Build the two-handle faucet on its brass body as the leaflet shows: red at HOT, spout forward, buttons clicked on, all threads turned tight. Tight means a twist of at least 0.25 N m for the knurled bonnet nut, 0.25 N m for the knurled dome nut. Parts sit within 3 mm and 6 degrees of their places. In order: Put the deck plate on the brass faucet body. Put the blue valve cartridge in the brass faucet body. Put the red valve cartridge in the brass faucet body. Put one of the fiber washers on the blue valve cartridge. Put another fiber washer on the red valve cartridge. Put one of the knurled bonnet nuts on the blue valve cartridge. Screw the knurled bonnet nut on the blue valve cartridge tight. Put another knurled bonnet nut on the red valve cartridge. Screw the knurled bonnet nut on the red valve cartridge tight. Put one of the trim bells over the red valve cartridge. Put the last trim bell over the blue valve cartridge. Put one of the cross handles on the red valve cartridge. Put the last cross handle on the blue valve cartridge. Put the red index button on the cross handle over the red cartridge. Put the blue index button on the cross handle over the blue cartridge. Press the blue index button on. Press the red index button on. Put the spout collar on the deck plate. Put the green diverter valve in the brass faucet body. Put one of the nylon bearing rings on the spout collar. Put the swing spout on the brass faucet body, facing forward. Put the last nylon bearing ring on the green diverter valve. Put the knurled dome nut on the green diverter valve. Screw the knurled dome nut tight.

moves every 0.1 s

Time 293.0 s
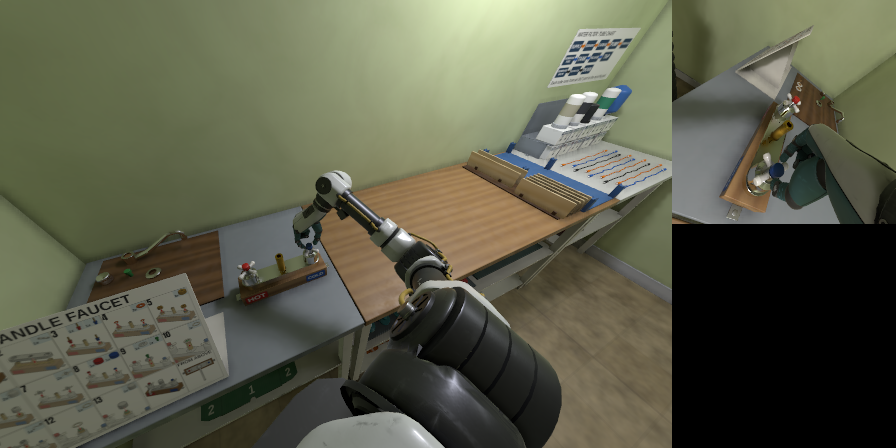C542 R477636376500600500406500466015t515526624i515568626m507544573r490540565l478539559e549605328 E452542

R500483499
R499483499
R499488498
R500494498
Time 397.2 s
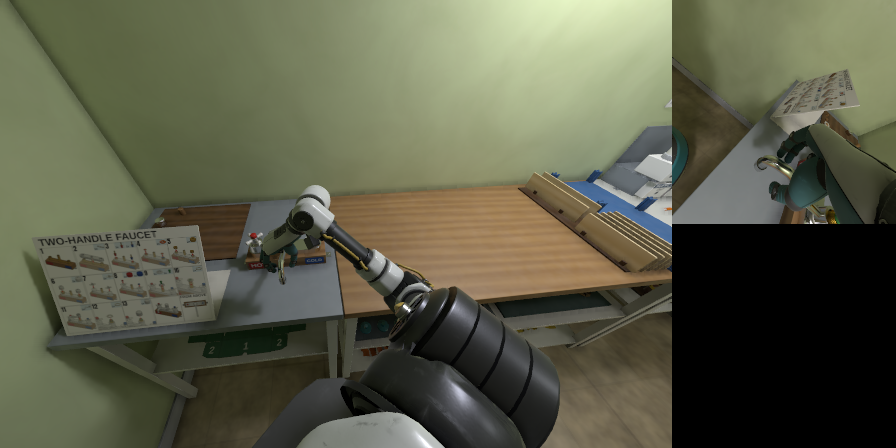C542 R462630349500600500402500480034t515522624i524571625m506571626r490541566l478539558e542618316 E452542

Rr500500501
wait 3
R499499499
hold
R499499499
hold
hold
R502499499
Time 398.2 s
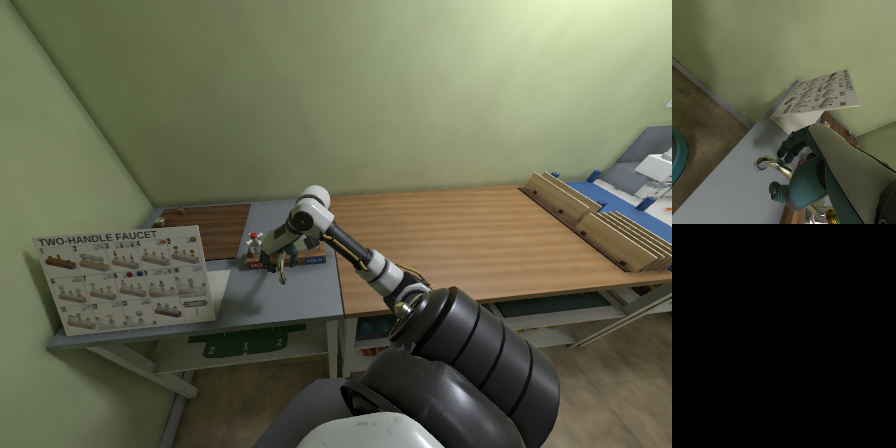C542 R462630349500600500402500480034t515522624i524571625m506571626r490540566l479539559e542619316 E452542

R505499500
R506498500
R506498500
hold
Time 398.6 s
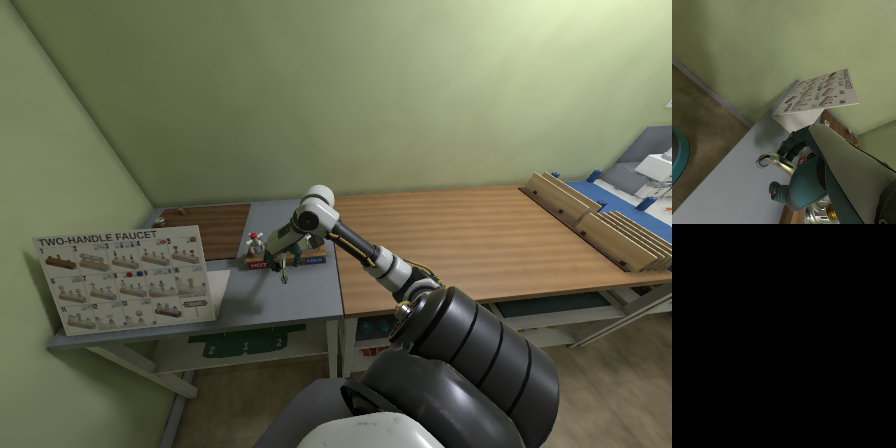C542 R464630349500600500402500480035t515522624i524572625m506571626r490540566l479539559e547616318 E452542

hold
hold
R498493499
R497488499
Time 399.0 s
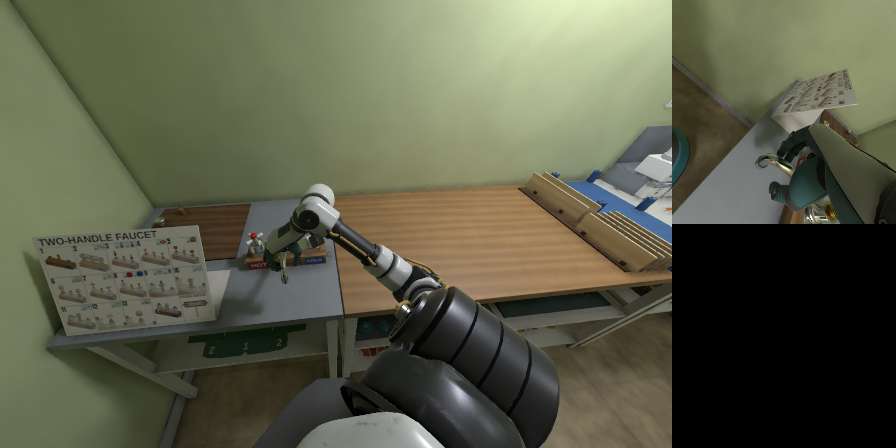C542 R464629349500600500402500480035t515522624i524572625m506571626r490540566l479539559e547615318 E452542

R496485499
R497484500
R503485506
R512487515500499500500t500494500i500506500m500506499
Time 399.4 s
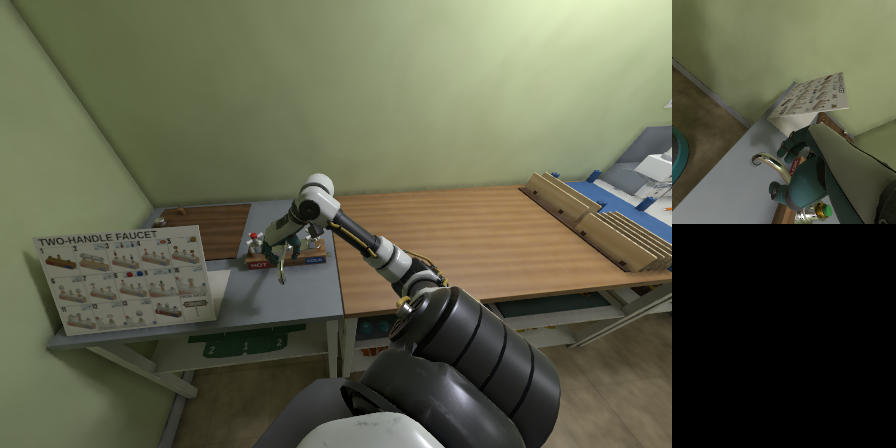C542 R465623352500600500402500480035t515522624i524572625m506571626r490540566l479539559e547612322 E452542

R524492528500498500500i500507500m500507499
R533497538500497500500t500494500m500506500
R535504542500497500500i500502500
R532510539500497500500
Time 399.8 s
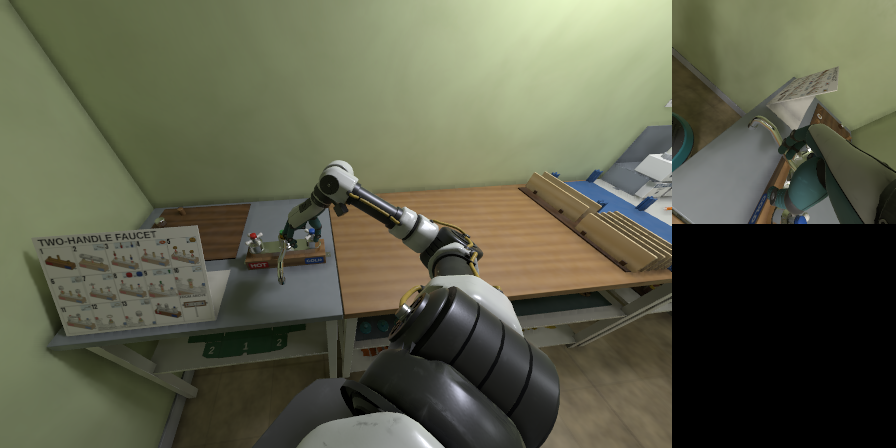C542 R478623368500600500403500476048t515515624i524578625m506578625r490540566l479539559e561595329 E452542

R521514526
R511514513
R504508504
hold
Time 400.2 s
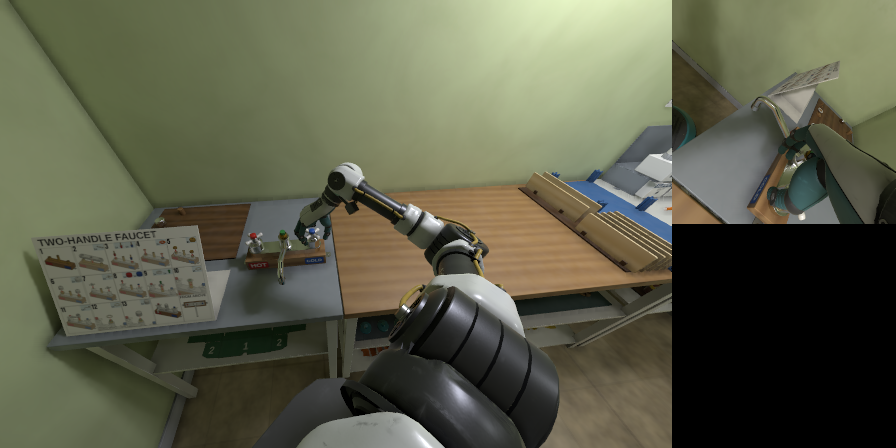C542 R483628374500600500403500475048t515515624i524578625m506578625r490540566l479539559e563592329 E452542

R499499499
hold
hold
B503499505
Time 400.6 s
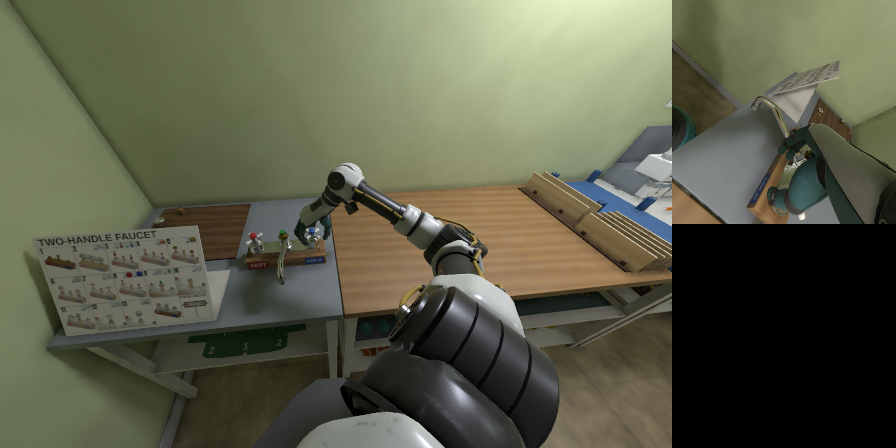C542 R483628374500600500403500475048t515515624i524578625m506578625r490540566l479539559e563593329 E452542

B510497514
B517495523
B524494532
B530492541
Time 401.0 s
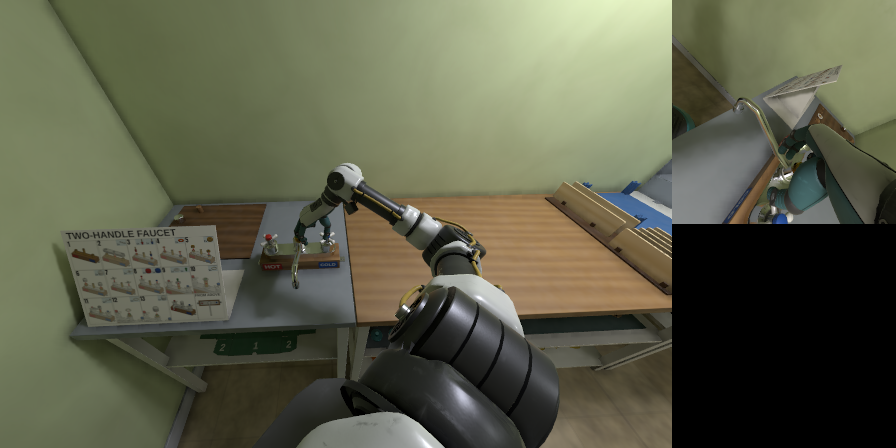C542 R483628375500600500403500475048t515515624i524578625m506578625r490540566l479539559e564594328 E452542

B535491549
B540490555
B544490559
B547489564
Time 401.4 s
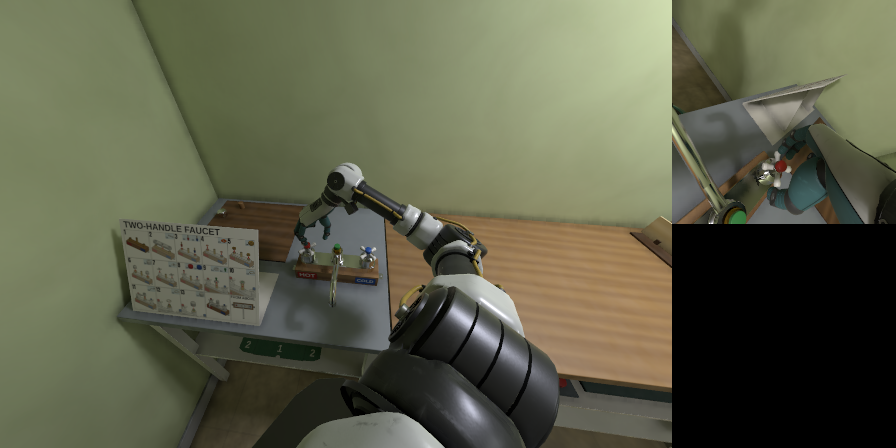C542 R483628374500600500403500475048t515515624i524578625m506578625r490540566l479539559e566593325 E452542

B548489566
B548489567
B548489567
B547489565
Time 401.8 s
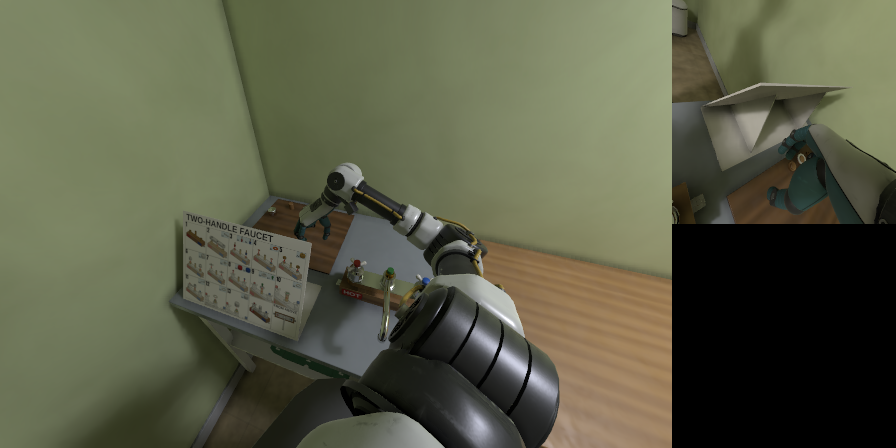C542 R483628373500600500403500475048t515515624i524578625m506578625r490540566l479539559e566593325 E452542

B544489560
B542490557
B537491551
B531492544
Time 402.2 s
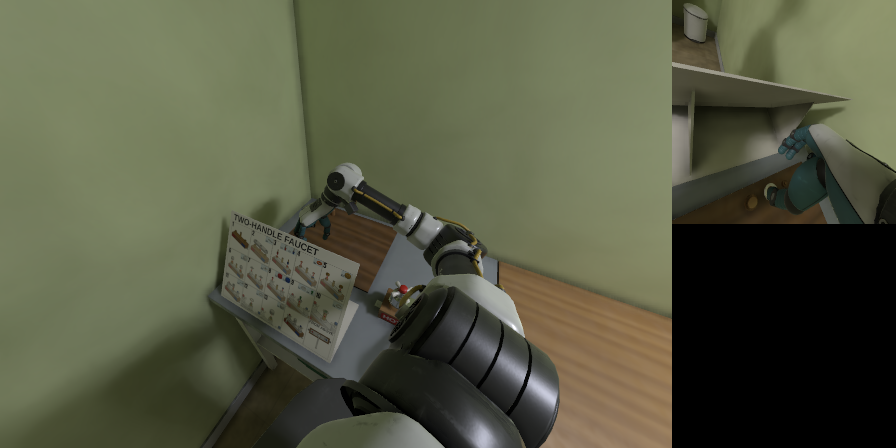C542 R483628373500600500403500475048t515515624i524578625m506578625r490540566l479539559e566593325 E452542

B525493535
B518495525
B512497517
hold
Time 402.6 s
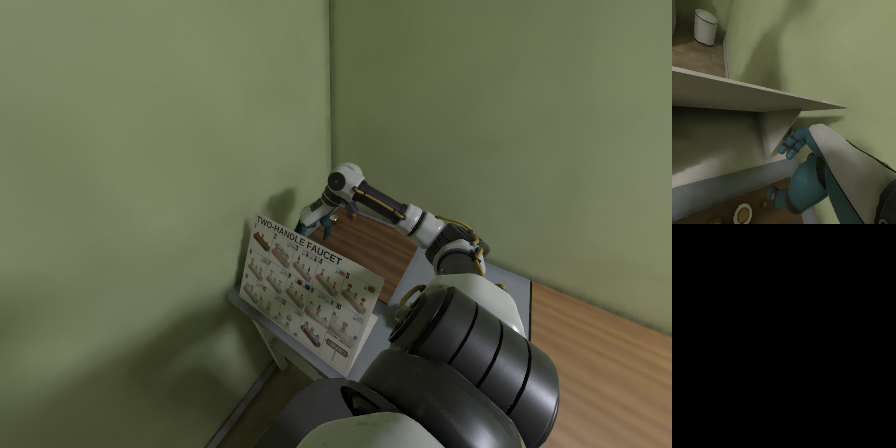C542 R484628373500600500403500475048t515515624i524578625m506578625r490540566l479539559e565592328 E452542

hold
hold
hold
hold
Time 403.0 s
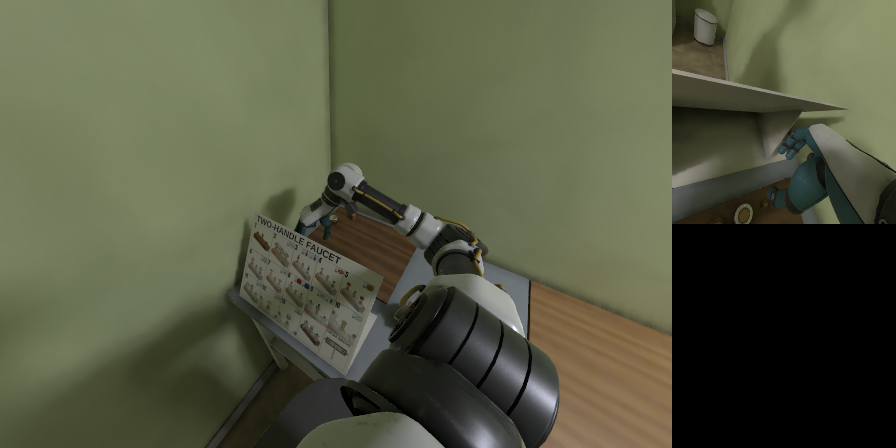C542 R483628374500600500403500475048t515515624i524578625m506578625r490540566l479539559e563593330 E452542

hold
hold
hold
hold
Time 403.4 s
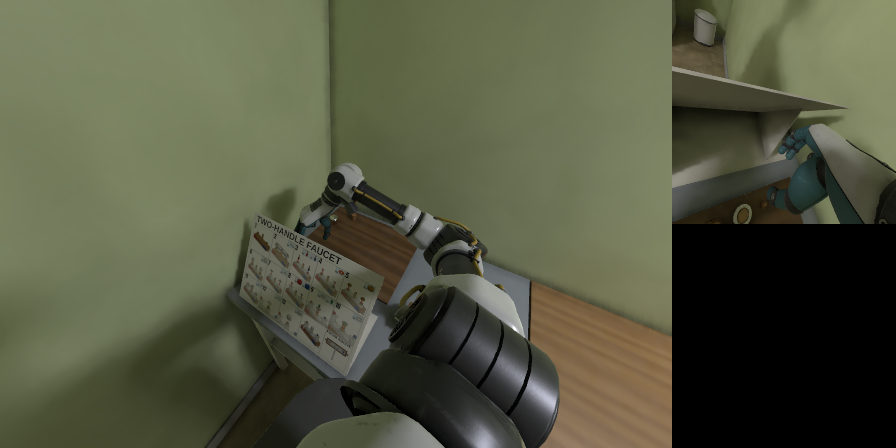C542 R483628374500600500403500475048t515515624i524578625m506578625r490540566l479539559e563593329 E452542

R505505503
R511514508
R516528514500501500500
R519539517
